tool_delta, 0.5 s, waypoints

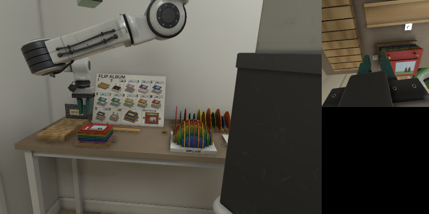R -364 279 932, 1 100 0, 100 -1 3, 26. Base. Camera 372, 1 25 97, 100 -4 0

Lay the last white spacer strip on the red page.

R500500500500500500500 B520511500
